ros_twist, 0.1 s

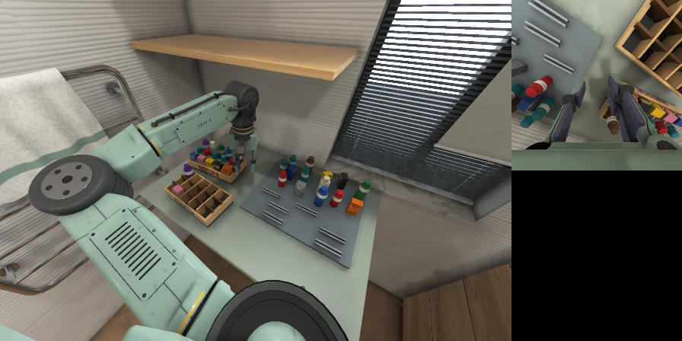R 658 177 133, 0 0 -100, -21 98 1, 38. Base. Camera 235 22 545, 70 19 -69, 26 -96 0

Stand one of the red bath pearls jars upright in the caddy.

twist: {linear: {x: 0.071, y: -0.160, z: -0.013}, angular: {x: -0.05, y: 0.00, z: -0.73}}
gripper: {position: 0.038}
cmd_vel: {linear: {x: 0.000, y: 0.000}, angular: {z: 0.00}}
